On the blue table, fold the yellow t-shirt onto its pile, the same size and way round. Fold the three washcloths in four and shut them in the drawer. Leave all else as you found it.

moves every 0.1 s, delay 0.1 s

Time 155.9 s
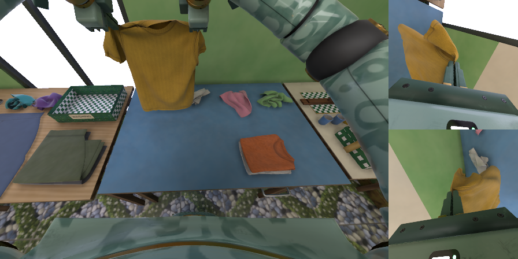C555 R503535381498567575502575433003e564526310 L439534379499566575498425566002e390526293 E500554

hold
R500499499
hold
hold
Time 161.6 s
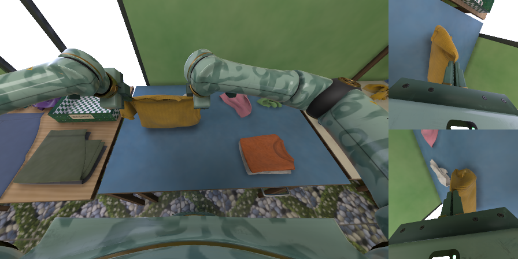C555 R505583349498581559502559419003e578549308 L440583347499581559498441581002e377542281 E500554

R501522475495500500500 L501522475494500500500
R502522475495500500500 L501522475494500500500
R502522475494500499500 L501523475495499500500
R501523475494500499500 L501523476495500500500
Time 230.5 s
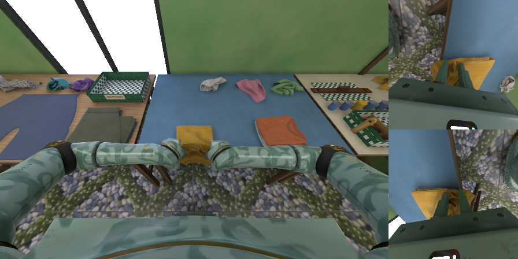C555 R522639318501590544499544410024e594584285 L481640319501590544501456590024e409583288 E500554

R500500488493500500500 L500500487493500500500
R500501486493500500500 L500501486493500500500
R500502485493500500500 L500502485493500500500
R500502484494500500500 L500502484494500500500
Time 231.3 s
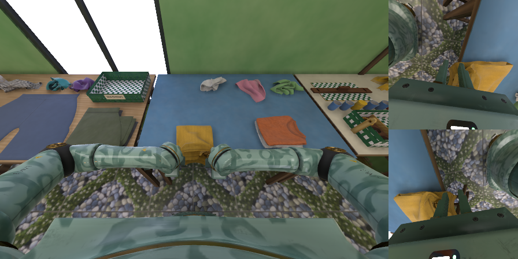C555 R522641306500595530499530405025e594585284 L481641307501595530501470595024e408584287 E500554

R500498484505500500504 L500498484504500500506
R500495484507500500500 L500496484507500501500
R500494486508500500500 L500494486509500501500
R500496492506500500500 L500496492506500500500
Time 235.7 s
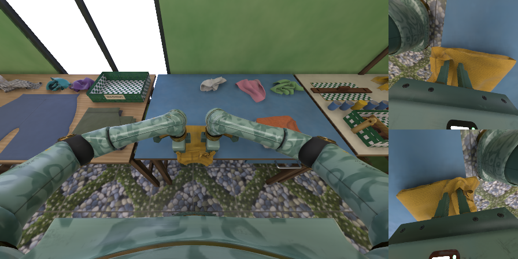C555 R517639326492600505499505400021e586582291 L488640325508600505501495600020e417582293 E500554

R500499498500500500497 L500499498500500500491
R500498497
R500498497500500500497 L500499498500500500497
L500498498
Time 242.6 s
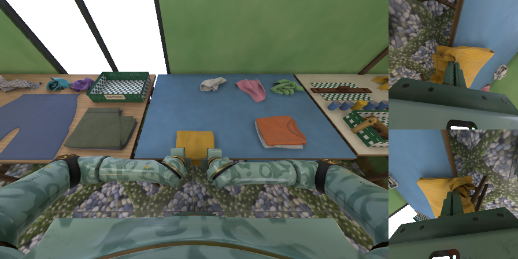C555 R517637313493581558496558419003e593592277 L488638313508581558498442582003e411591282 E500554

hold
hold
hold
hold
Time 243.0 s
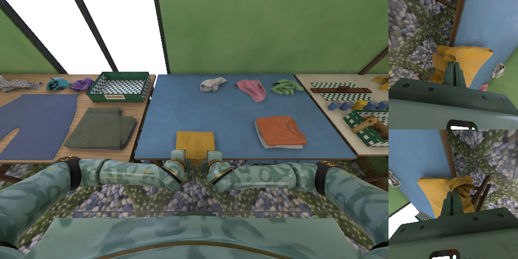C555 R517638313493579561496560420003e593593276 L488639312508580560498440580003e412592281 E500554

hold
R500500498500500500514 L499500498500500500515
R500500496500500500524 L499500497500500500523
R500500495 L499500495
R501500493500500500504 L499500493500500500504
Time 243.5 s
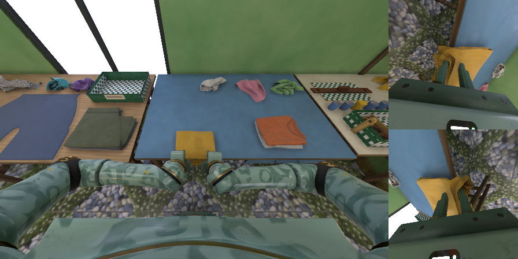C555 R517638312493579560496560420027e593593276 L488639312508580560498440580026e411592280 E500554

R501501490 L499500490
R501501488501500500504 L499501488501500500504
R501500487 L498501486
R501500486502500500500 L499500486502500500500
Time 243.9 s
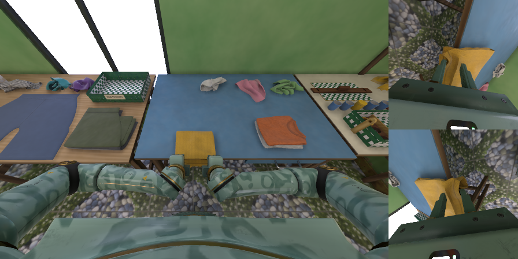C555 R517639307493579561497561421035e594594274 L488639307508579560498440580034e411594278 E500554

R501499491 L499499492
L500499497
L500500500
hold
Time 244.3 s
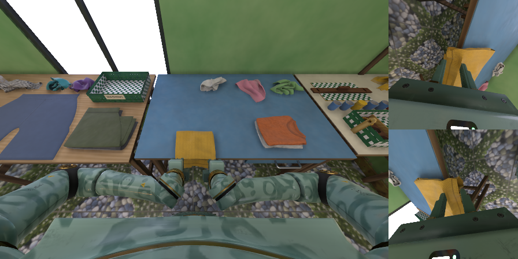C555 R518639304493578562496562422035e594596271 L487639304508579561498439579034e410595276 E500554

hold
hold
B494500500
B481500500
B467499499
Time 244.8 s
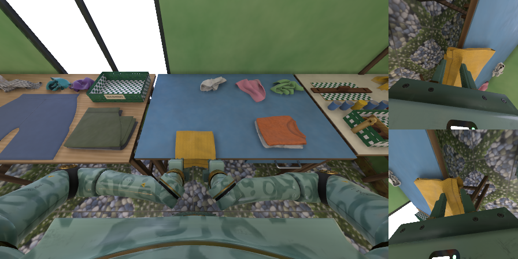C555 R518639304493578562497562422035e594596270 L487639304508579561498439579034e410595275 E500554

B457499499
R500499498 B455500499
B463500499
B477499499
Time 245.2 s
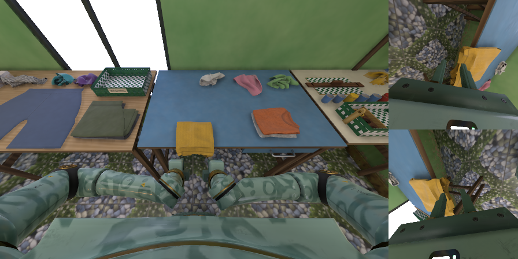C554 R517638305493578562496562422035e594596272 L487639305508578562498438579034e410595276 E500554

hold
hold
hold
hold
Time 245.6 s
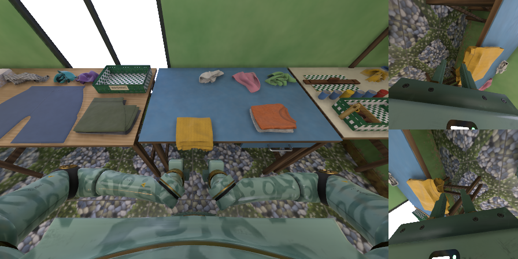C555 R517639304493578562496562422035e594596271 L487639304508579561498439579034e410595275 E500554

hold
hold
hold
hold
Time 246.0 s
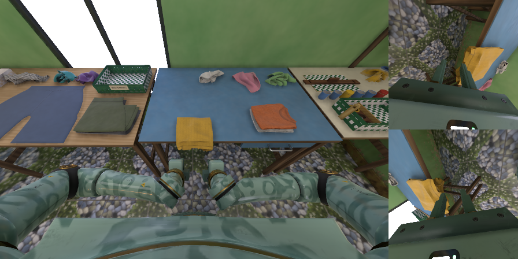C555 R518639304493578562497562422035e594596271 L487639304508579561498439579034e410595276 E500554

hold
R500501502503499501504 L499501502503501499505
R500503504507498501514 L499503504507502499515
R501505506511497501500 L498505506512503499500
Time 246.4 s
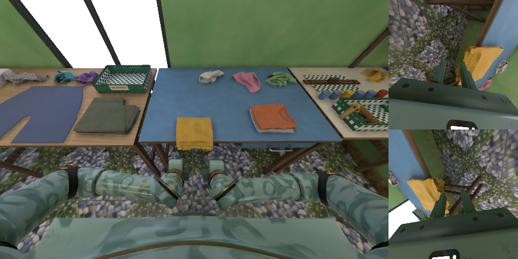C555 R518639305492577564497563423038e594595271 L487639305509577563498437578039e410595276 E500554

R501507507515496502510 L497506508515504498509
R501507509516496503500 L497506509516504498500
R501507509516496502509 L498507509516504498510
R501507509516496502500e500499502 L498507509516504498500
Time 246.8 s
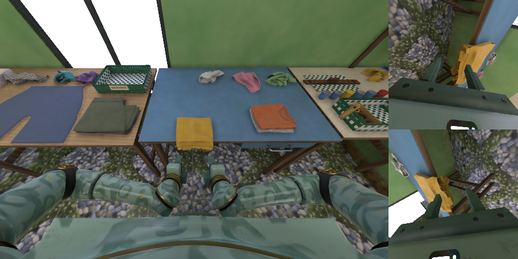C555 R518642308487562577499578437059e596595271 L486642308514563577500422563058e408594275 E500554

R500507508516496502510e497500502 L497506509516504498510
R500507509516496501500e496502500 L497506509517504499500
R501507508516497501510e494505498 L498506508517503499509
R501507508516497501500e492506498 L498507508516503499500
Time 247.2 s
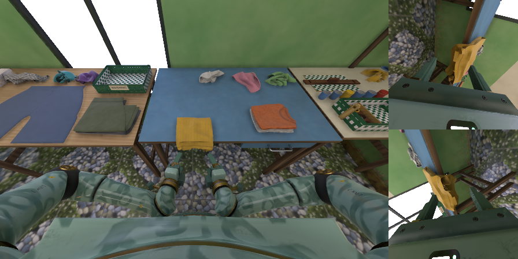C555 R518645312481541589500591458078e595595271 L485645312520541589501409542078e408595275 E500554

R501507509516498501509e490507497 L497506509516503499510
R501507509516498501500e488508496 L497506509517502499500
R501507508516498501504e487509496 L498506508516502499503
R501505505512499500500 L498505505511501499500
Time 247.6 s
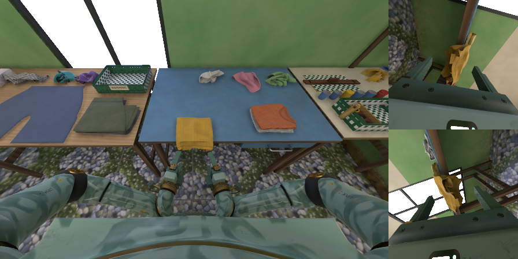C555 R518648316477517596500598482097e591598270 L484648316524517596501401517097e412598273 E500554

R500503503507499500500 L499502504507501500500
R500501501503499500500
R500500500 L500500500501500500500
hold
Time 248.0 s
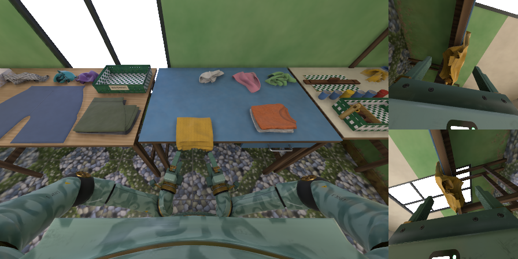C555 R519649318475505597500600495101e588600269 L484649318526505597500400505100e415600272 E500554

hold
R500500510 L500500509
R500500520 L500500520e504494511
R500500529 L500500530e506492516
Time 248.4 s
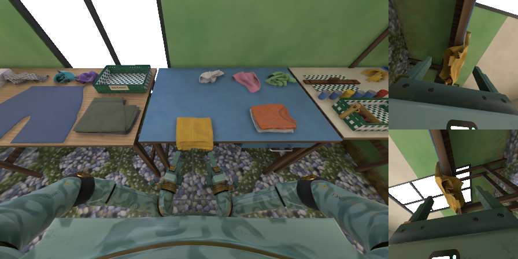C555 R519650320475505597500600495101e587600270 L484649320525505597500400505100e415600273 E500554

R500500534 L499500535e507491516
R500499535 L499498535e507491516
R500497533 L500497533
R501495526 L500495526
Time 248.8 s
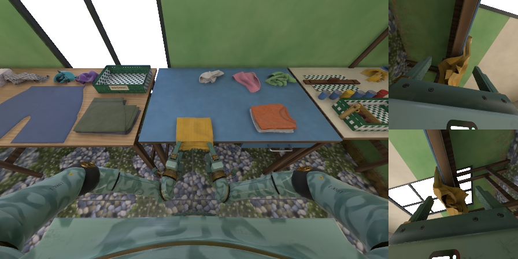C555 R519650334475505597500600495101e585597276 L484649334526504597500400504100e418596279 E500554

R500492518500500500496 L500491518500500500496
R500489509 L500489509
R500488501500501500494 L499488501499500500494
R500490494 L499489495
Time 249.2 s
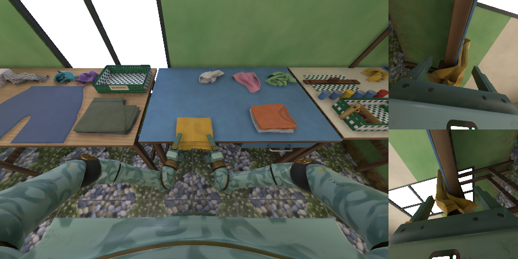C555 R519646342475505597500600495097e584594279 L484646342526504597500400504096e419593283 E500554

R500491491500500500494e506497501 L500492491500500500494
R500494489e505498500 L500495489
R500496489500500500490 L500497489501500500490
R500496492 L501496491
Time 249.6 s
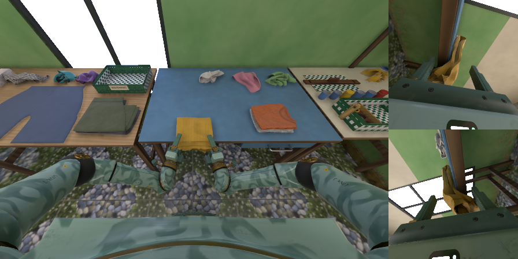C555 R519643339476505597500600495085e587593279 L484643339526505597500400505084e415592283 E500554

R500494496501500500489 L500494494500500500489
R500494498 L500494497
R500495498500500500491 L500495499500500500491
R500495498 L500495499
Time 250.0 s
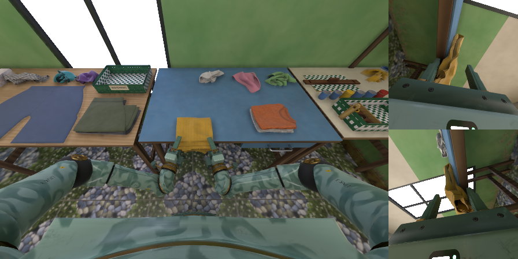C555 R519641337476505597500600495064e589593279 L484641337526505597500400505063e414592282 E500554

R500495498 L500495499
R500496499 L500496499
Le501498503
hold
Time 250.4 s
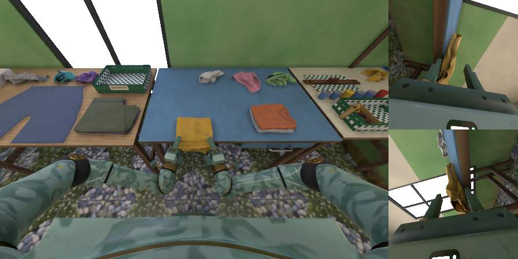C555 R519639336476505597500600495055e590593279 L484639336526505597500400505054e413591282 E500554

R500500500
hold
R500500500500500500486 L500500499500500500486
R500503500 L500503500
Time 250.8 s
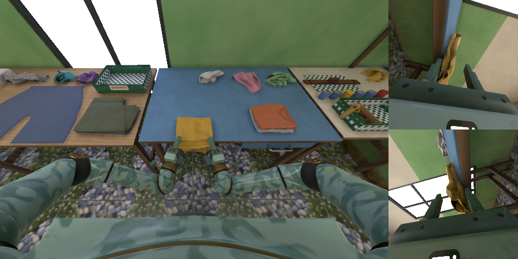C555 R519639336476505597500600495055e590593279 L484639336526505597500400505054e413591283 E500554

R500505500500500500486 L500505500500500500472
R500507500 L500507500
R500507500500500500490 L500507501500500500460
R500507500500500500490 L500507500
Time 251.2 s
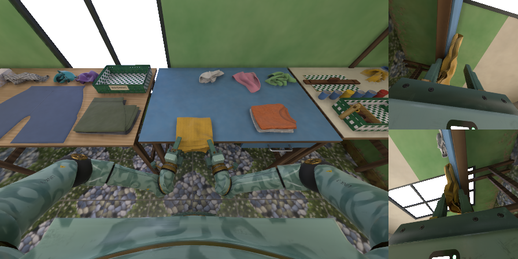C555 R519641336476505597500600495026e589593278 L484641336526505597500400505054e414592282 E500554

R500507499500500500492 L500506500500500500473
R500505499 L500505499
R500503500 L500503499
R500502500
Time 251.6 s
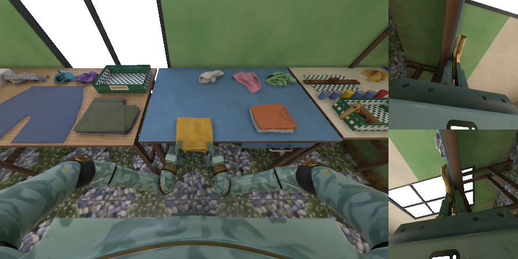C555 R519644336476505597500600495009e587595277 L484644337526505597500400505008e415593282 E500554

L500500500
R500500499500500500496
L500500500500500500495
hold
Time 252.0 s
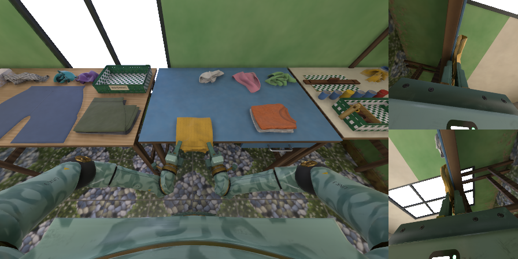C555 R519644336476504597500600495007e587595277 L484644337526505597500400505008e416593282 E500554

hold
hold
hold
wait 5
R500497500496500500500 L500496500497499500500
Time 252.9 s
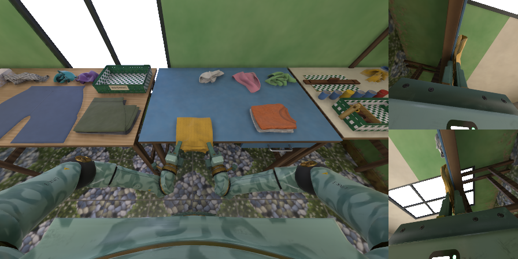C555 R519644336476504597500600496007e587595277 L484644337526505597500400505006e416593281 E500554

R500492500492500500500e510488509 L500491500493499500500
R500487501489500500500 L500487501489500500500
R500483502486500499500 L499483502486500500500
R500481502485500499500 L500482502485500500500e484477514
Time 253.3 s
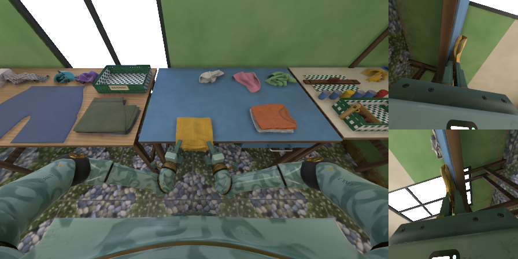C555 R519641336476514596499599485007e590591280 L484641337525514596500401515006e412590283 E500554

R500481502484499500500 L501482502485500500500e487476514
R500482503484499500500 L500482503484500500500
R500482504485500500500 L500481504484500500500
R499482504485500500500 L500482504484500500500
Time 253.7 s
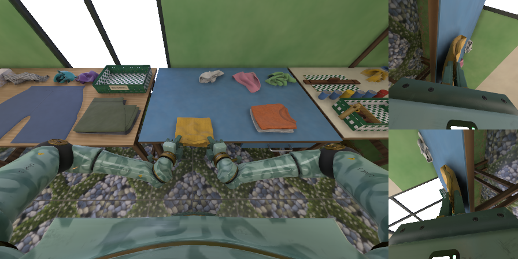C555 R519633338476537590500593462007e597582285 L484633338525536590500407537006e405580289 E500554

R499482505485500500500 L499482506485500500500
R499482506484500500500e504474515 L499482507485500500500
R500482507484500500500e503472516 L499482506484500500500
R499482506484500500500e502472514 L500482505484500500500
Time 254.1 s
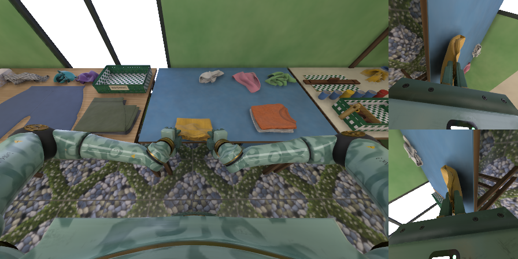C555 R519625340476556579500582442007e601572290 L483625340525556579500418557006e402569294 E500554

R499482505484500500500 L499481505484499500500
R499480504484500500500 L498480505484499500500
R499481504484500499500 L499481504484500500500e500467510
R499480504484500499500 L499480504484499500500
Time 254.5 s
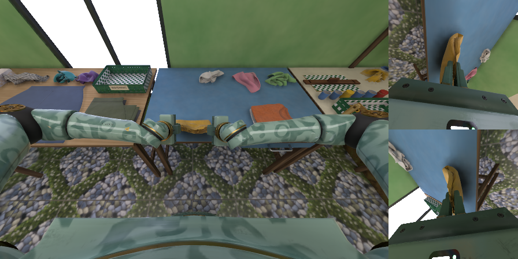C555 R518617342475573564500566425007e601560296 L483617343525573564500434575006e400557298 E500554

R499480504484500500500 L498480503484499500500
R498479502484500500500 L498479502484500500500
R497479502484501500500 L497478502484500500500
R496479500484501500500 L496478501484501500500
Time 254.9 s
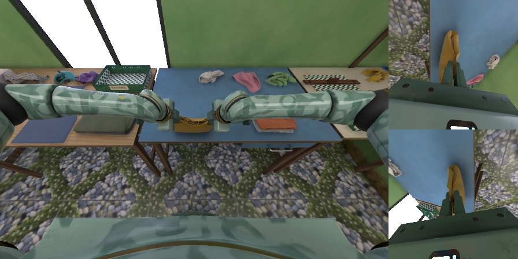C555 R517608344475586545500547411007e600548300 L482608344525586545500453588006e401544301 E500554

R494479498484501500500 L495479499484502500500
R492479496484502500500 L492479497484502500500
R489479494484502500500 L489478496485502500500
R484479491485503500500 L484480495485503500500
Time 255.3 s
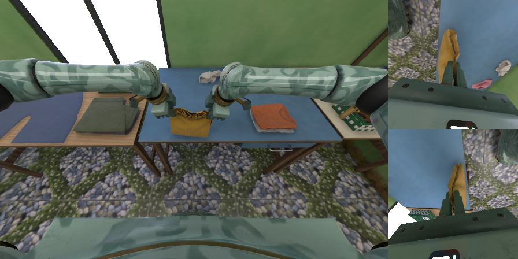C555 R515599344475594524498525403007e595539303 L480599344525594524503475597006e401535302 E500554

R479482488487505500500 L480483493486504500500
R476488484491506500500 L477488490489504500500
R474493481495506500500 L474493488493504501500
R473496479497505500500 L474496486496505501500
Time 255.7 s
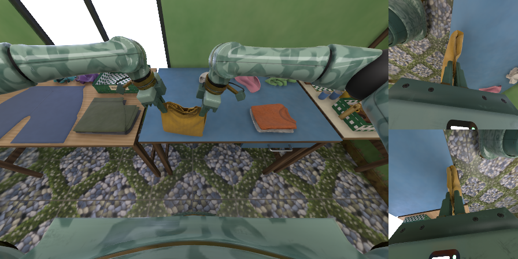C555 R506592339476597508491506401007e587533307 L471592341526597504508494600006e397531299 E500554

R473497479498505501500 L474497484497506501500
R474497479498505501500 L475498484498506501500
R475498478498505500500 L476498484498505500500
R476499477498505500500 L476499483498505500500
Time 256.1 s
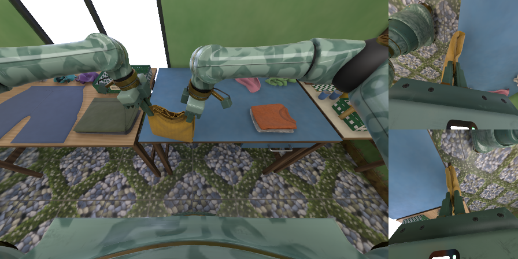C555 R494591330476597507483503401007e578530309 L460590335525597498516498599006e389531293 E500554

R476498477498504500500 L476499482498506501500
R476498477498504500500 L477499482499505501500e484496482
R477499476499505501500 L478499482499505500500e483498480
R477499475499505501500 L479500481499505500500
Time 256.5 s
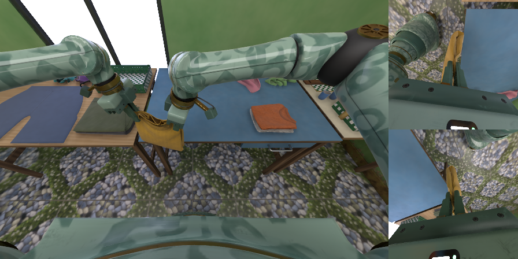C555 R483590320476597506476500403007e568527310 L449590328524597495523499597006e381531285 E500554

R478499475499504500500 L479500480499505500500
R479500475499504500500 L480499480499505500500
R479500474499505500500 L481499479499505500500
R480499473500505500500 L482500478499504501500
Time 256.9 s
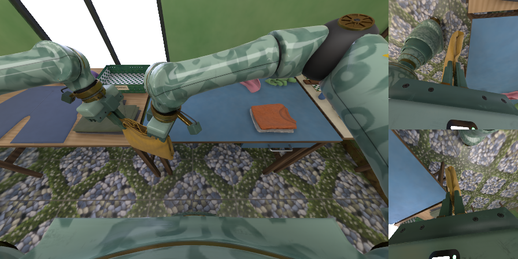C555 R473590309476597507470499405007e558524310 L440590320524597493530500595006e373532275 E500554

R480499473500504500500 L482500478499504501500
R481499473500504500500 L482500477500505500500
R482500474500504500500 L483500478500504500500
R487500480 L488500483500503500500
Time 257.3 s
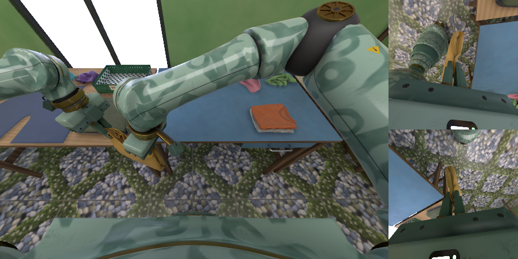C555 R464590297477597508463499407007e546521308 L432590310523597491536500593006e368533264 E500554

R493500488500502500500 L493500489
R497499495
L500499499
L501499499500501500500
